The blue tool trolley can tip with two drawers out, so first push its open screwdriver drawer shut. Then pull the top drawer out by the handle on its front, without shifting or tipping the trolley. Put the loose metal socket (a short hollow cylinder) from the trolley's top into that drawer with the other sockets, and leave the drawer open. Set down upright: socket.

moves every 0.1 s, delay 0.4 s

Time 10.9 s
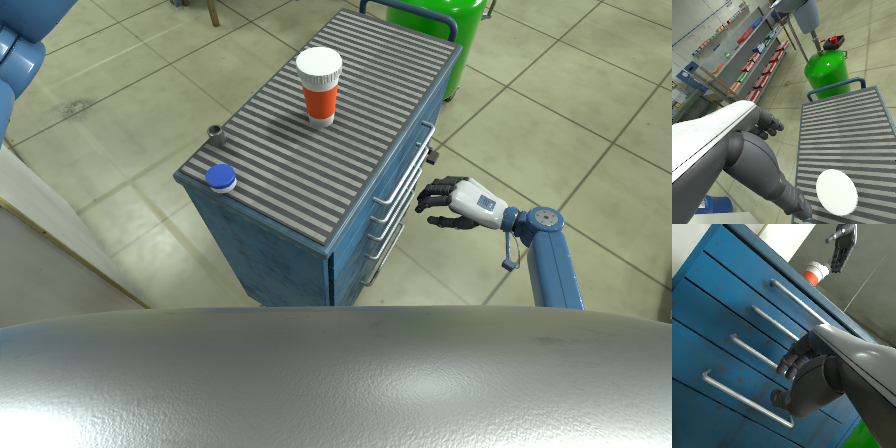C559 R565713393443575533435434537031t521541677i530592678m506594678r482593673l461596655e600663261 L487580432500600499501499400136t521515675i530351677m506351678r482350673l460353646e397566351

R494446503504499508500
R493448503504499508500
R492449503504500507500
R488461506504500506500
R480484511503500505500
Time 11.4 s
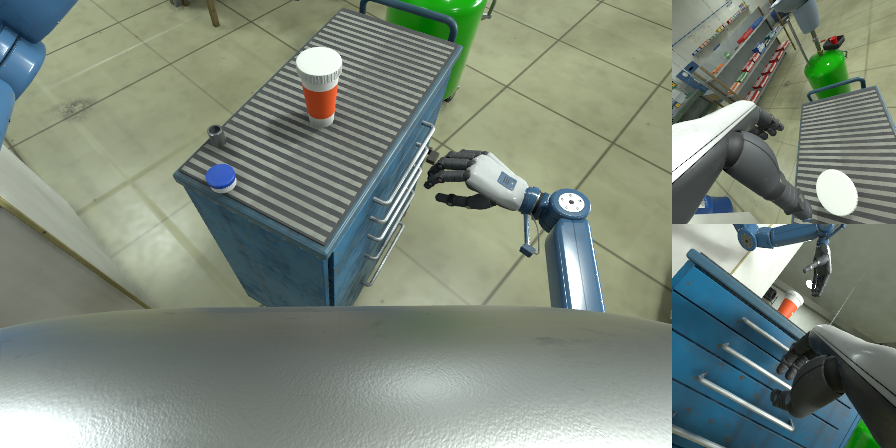C559 R564685394436567538442426533030t521541677i530592678m506592678r482593673l461596655e602663256 L487580433500600499501499400136t521515675i530351677m506351678r482350673l460353646e397566351

R475504514
R477512512
R482511509
R485510507
R489507505
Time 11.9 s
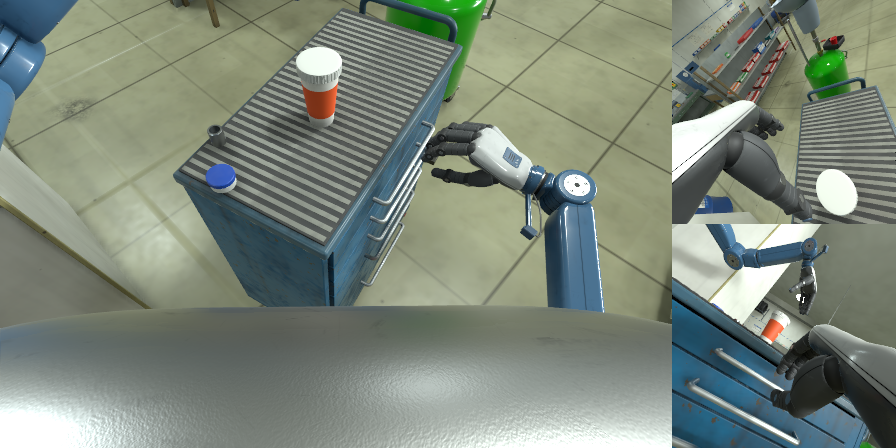C559 R557668398430558541449419529030t521541677i530592678m506592678r482593673l461596655e599664259 L487580433500600499501499400136t521515675i530351677m506351678r482350673l460353646e397566351

R494503502
R498500500
hold
hold
R499499499t500503500i500497500m500496500r500497500l500497500
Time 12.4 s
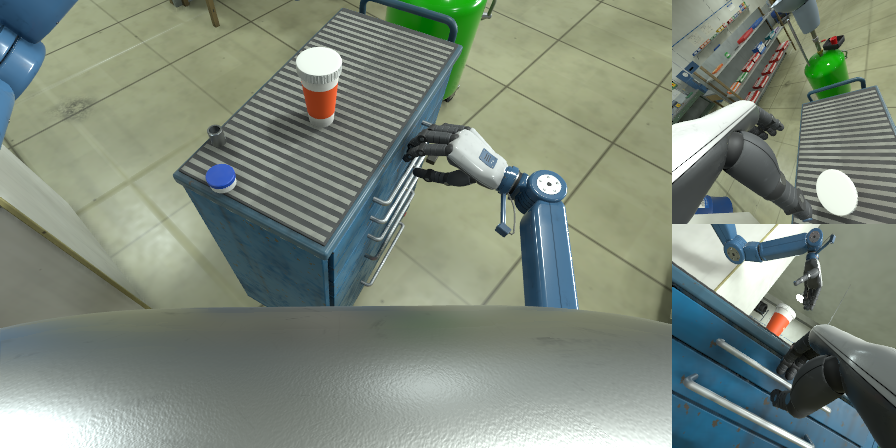C559 R549674402429558541450418529030t521541677i530592678m506592678r482593673l461596655e593665264 L487580433500600499501499400136t521515675i530351677m506351678r482350673l460353646e397566351

R499500500t500505500i500495500m500494500r500495500l500495500
Ri500495500m500494500r500495500l500495500
R499499500t500505500i500494500m500494500r500495500l500495500
Rt500504500i500495500m500494500r500495500l500495500
R498499499t500504500i500494500m500494499r500495500l501495500
R499500499t500504500i500497500m500499499r500495500l501494500
Rt500505500i500500499r500500499l500495500
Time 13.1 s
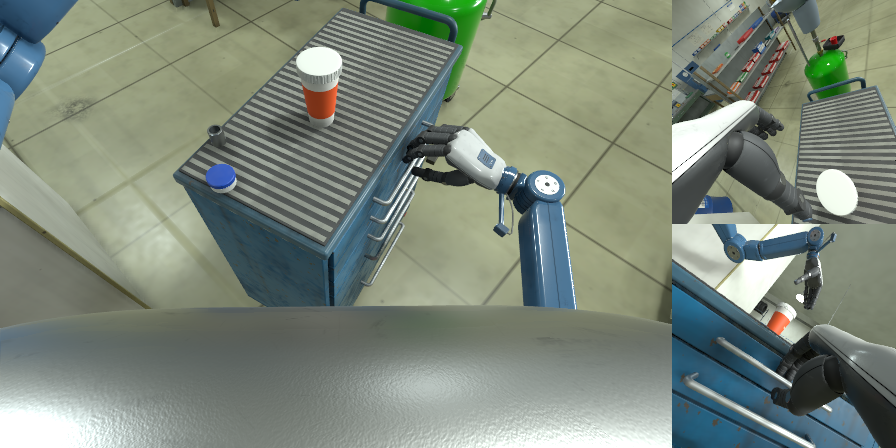C559 R549674403429558541450418529021t521545677i530588678m506587678r482589673l460591655e592665264 L487580433500600499501499400136t521515675i530351677m506351678r482350673l460353646e397566351

R500501499t500505500i500501499m500501499r500501499l500495500
Rt500505500l500495500
R499500500t500505500l500495500
R500499499t500505500i500501500
R504499497t500501500i500499500r501500500l500504500
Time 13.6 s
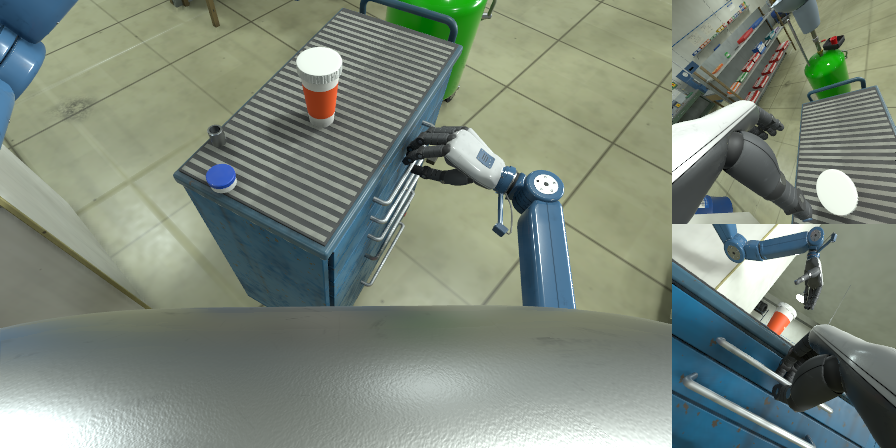C559 R549674403429558541450418528011t521551677i530583678m506584678r482584673l461583655e592665264 L487580433500600499501499400136t521515675i530351677m506351678r482350673l460353646e398566351

R509499494t501505498i500497499m500498499r500499500
R516499490t501510496i500493498m500495498
R523499486t501513495i499491497r500497499
R532498481t501511496i499490497m501493497r500496498
R538498478m501493497
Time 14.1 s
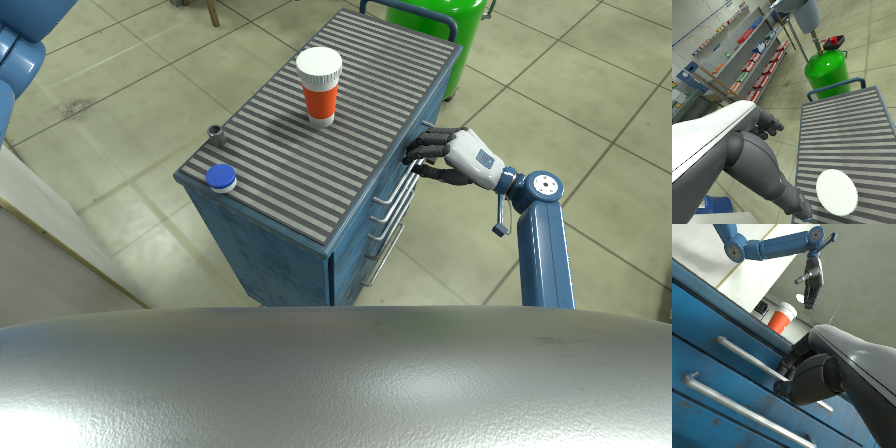C559 R549675403429558541450418529007t521557677i530585678m505585678r482586673l461577655e592665264 L487580433500600499501499400136t521515675i530351677m506351678r482350673l460353646e397566351

R540498477
R541498476t501512496m500494498r501498499e523494487
R540498477e523493488
R540498477 L499499499
R540498477
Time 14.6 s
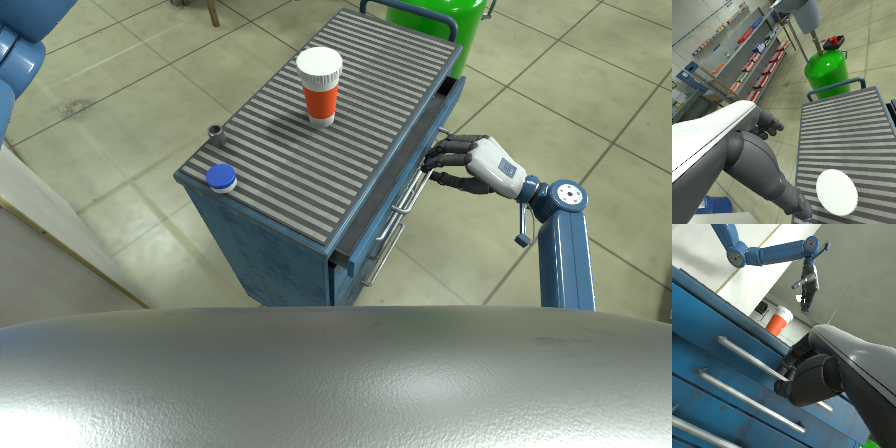C559 R561675395430558541450418529005t522558676i530585678m506586678r482587673l461582655e598664258 L487580432500600499501499400136t521515675i530351677m506351678r482350673l460353646e398566351

R541498476
R540498477
R538498478
R531497482
R523497487
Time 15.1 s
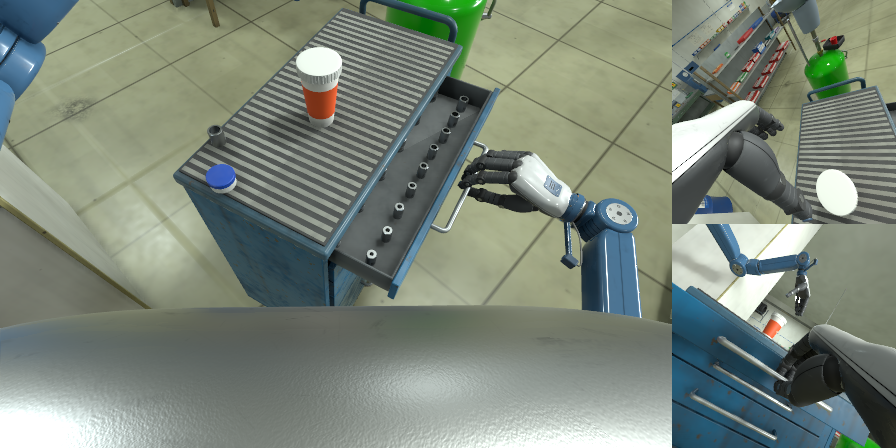C559 R582675384429558541450418528005t522558676i530585678m505585679r483587672l461582655e608662249 L487580433500600499501499400136t521515675i530351677m506351678r482350673l460353646e397566351

R512498493
hold
Rr500499500
R500497500
Rt500509497i500495498m500496498 L497500497t500499500i500501500m500502500r500502500l500501501
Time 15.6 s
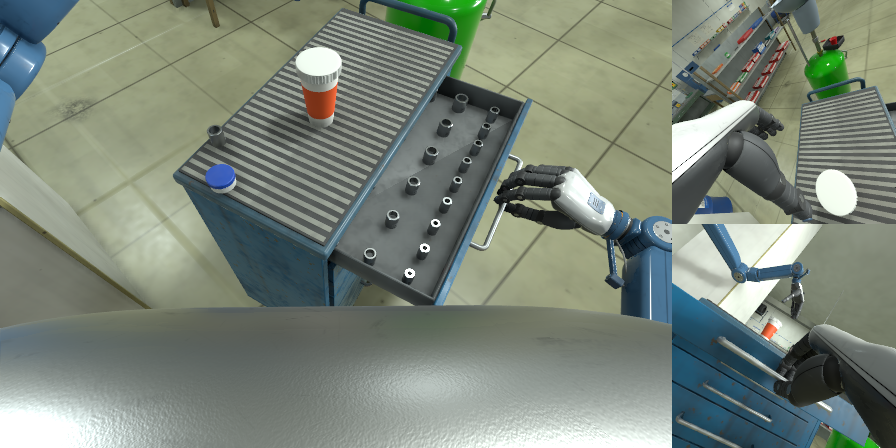C559 R599675374429557541450418529005t522558676i530584678m505585679r483587672l461582655e615659244 L487580433500600499501499400136t521515675i530351677m506351678r482350673l460353646e397566351

R501498500t500503499i500498499m500499499r500499500 L489505492500501500500t500495501i500505501m500505500r500505500l500504502
R501498499t500499500i500501500m500501500r500500499 L479512485500502500500t500492501i500508501m500508500r500508500l500506503
R501497499500500500500r500501500l500501500 L468519479500503500500t500490501i500510501m500510500r500510500l500507504
R501497499t500499500l500502500 L463523475500504499500t500490500i500510500m500511500r500511500
R502498498t500499500i500501500m500501500r500502500l500502500 L460525473500504499500t499490500i500510500m500511500r500511500l500504502
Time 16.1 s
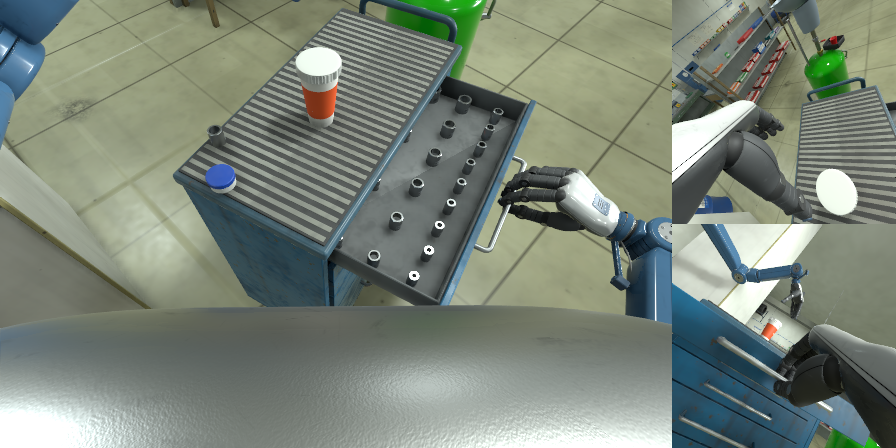C559 R600675373429558541450418529005t522558676i530584678m505585678r483587672l461582655e615658244 L486581432500600499501499400136t522515676i530353677m506352678r482351673l460354646e397566351

R503498497t500498500i500503500m500503500r500503500l500504500 L460526473499504500500t499490500i500510500m500511500r500511500l500505502
R508493494t500491500i500507500m500507500r500507500l500508500 L461526473499504500500t500489500i500510500m500511500r500510500l500506503e460514469
R514488491t500487500i500509499m500508499r500508500l500510500 L462527474499504500500t500489500i500510500m500511500r500510500l500505502e461512467
R519485488i500506500m500505499 L462529475499503500500t500489500i500510500m500511500r500511500l501507503e463513465
R521485487i500501500m500500499r500502500 L463531475499503500500t500489500i500511500m500511500r500511500l501508502e465513463
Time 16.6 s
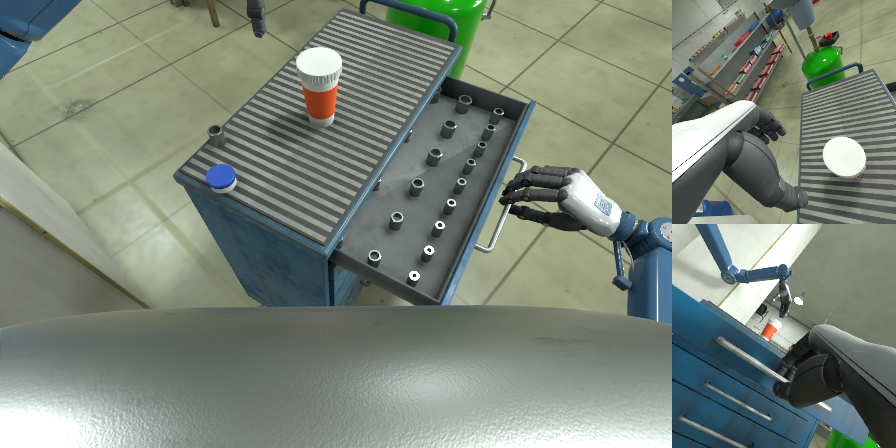C559 R601675373429557541450418529011t522555676i530587678m505588679r483589672l461584655e616658244 L470592421500600501495501400109t521499677i530369678m506368678r482368673l460363651e379575341

R525485485i500497500m500497500r500499500 L465534476499503500500t500490500i500511500m500511500r500511500l500510502e467511462
R527485484m500497500r500498500 L467536478499503500500t500490500i500511500m500511500r500511500l500510500
R524487486i500497500m500498500r500497500 L470537480499503499500t500491500i500511500m500511500r500511500l500510500
R517491490r500497500 L473535482499503499500t500491500i500506500m500505500r500505500l500510500
R509495494r500497500 L479529485499502500500t500503500i500501500m499500500r500504500l500510500
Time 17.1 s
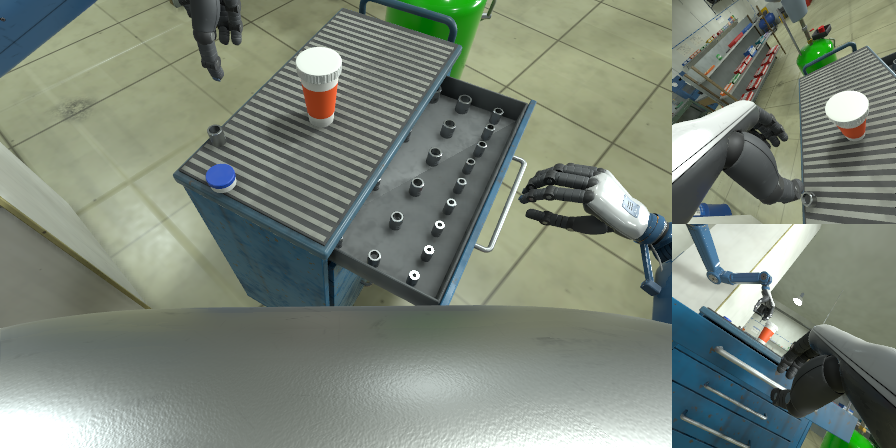C559 R610668368429558541450418529030t522542676i530595678m505594678r483597672l461594655e621656241 L450608408500600501488501401075t521482677i530386678m506386678r482385673l461374655e358582322

L485521490t501494499i500506499m500503499r500502500l500509500
L493511495t500501500i500502500m500502500r500501500l500499500
Lt500496500m500503500r500501500l499500500
L500498499500501500500t500495500i500502500m500501500l500502500
Lt501483497i500509498m500504499
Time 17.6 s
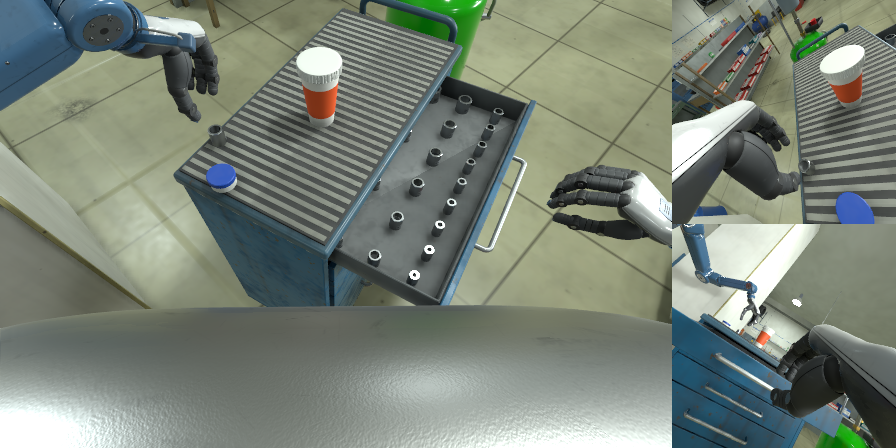C559 R620664363429558541450418529028t522542676i530591678m505592678r483592672l460595655e626653238 L437625400500600500483500401056t521473677i530396678m505396678r482397673l461391655e344586303

L499499498500500500500t500499500i500499500m500500501l500501500
L500501499m500499501l500501500
L503509501
L506518503
L507524503
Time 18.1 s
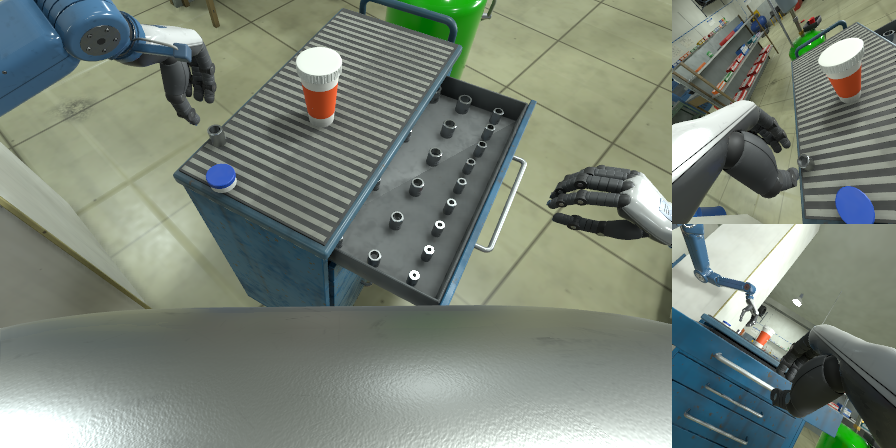C559 R620664363429558541450418529028t522542676i530591678m505592678r483592672l460595655e626653238 L436627399500600500483500402036t522461675i530405677m506401677r483398673l461394655e342586300

L505525502
L503524501
L501521500e502506499
L500519499
L499516499
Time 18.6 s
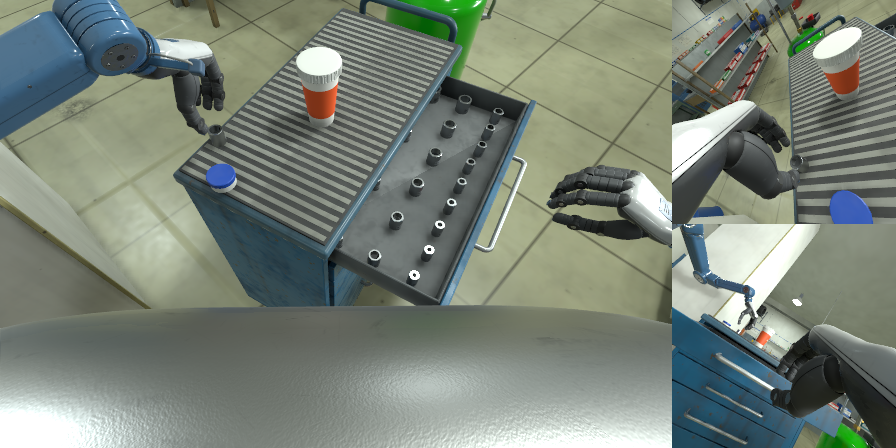C559 R620664363429558541450418529028t522542676i530591678m505592678r483592672l460595655e626653238 L438635400500600500483500401048t521468676i530399678m506399678r483398673l461395655e344590301

L500509499
L499502499
hold
hold
hold
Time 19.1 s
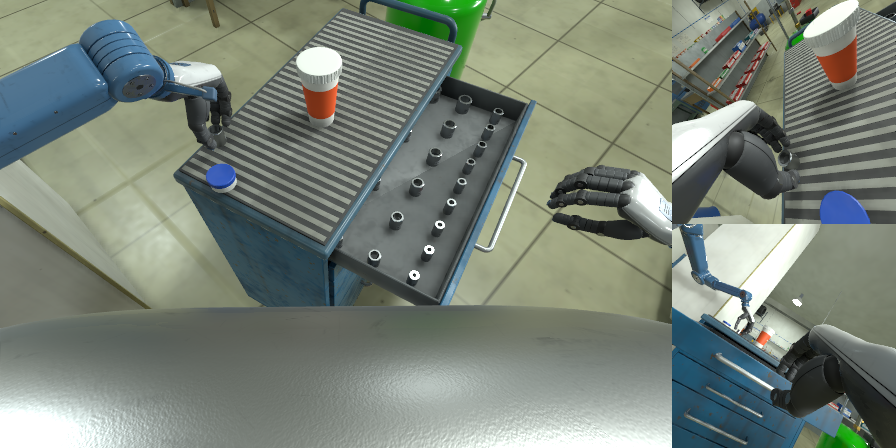C559 R620664363429558541450418529028t522542676i530591678m505592678r483592672l460595655e626653238 L439646401500600500483500401048t521468676i530399678m506399678r483398673l461395655e345594300

hold
L500499498
hold
hold
L499499499
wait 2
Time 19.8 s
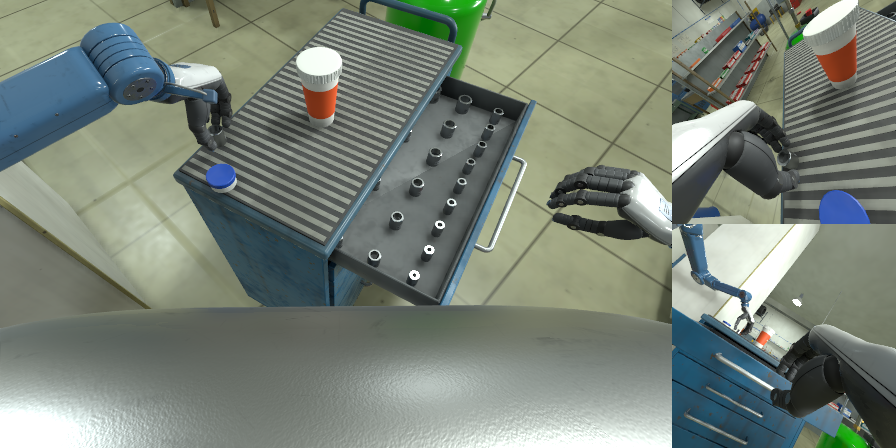C559 R620664363429558541450418529028t522542676i530591678m505592678r483592672l460595655e626653238 L439646400500600500483500401048t521468676i530399678m506399678r483398673l461395655e345594300

Lt500497500i500504500m500504500r500503500l500503500
Lt500493500i500507500m500508500r500507500l500507500
Lt500490500i500510500m500511500r500510500l500510500
Lt500489500i500511500m500511499r500511500l500511500
Lt500490500i500511500m500511499r500511500l500511500
Lt500494501i500506500m500506500r500505500l500505500
Lt500498499i500502499m500500499r500504500l500504500
Lt501492497i500503498m500500498l500502500
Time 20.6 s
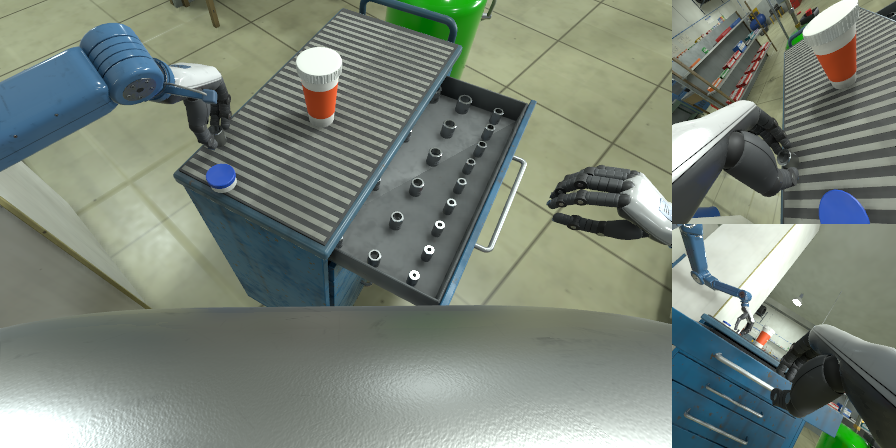C559 R620664363429558541450418529028t522542676i530591678m505592678r483592672l460595655e626653238 L439646400500600500483500401034t521462676i530406678m506406678r483405673l461402655e345594300

Lt501488495i500505497m501502498
hold
Lt501488497i499508498m500505499r500502500l500502500
Lt500489498m500506499
Ll500502500
